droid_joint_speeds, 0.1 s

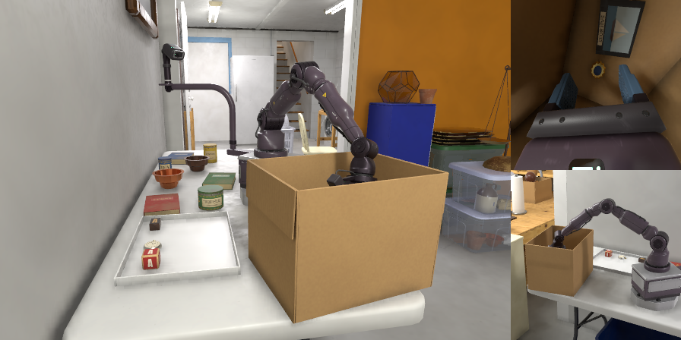R joints -53 56 8 75 -33 39 -95, 330 445 117, 33 8 -94, -5 -99 -10, 68. Camera 1015 652 424, -79 -56 -24, -58 81 0

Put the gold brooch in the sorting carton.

[0.23, -0.56, 0.20, 0.26, 0.10, -0.05, -0.16, 0.28]
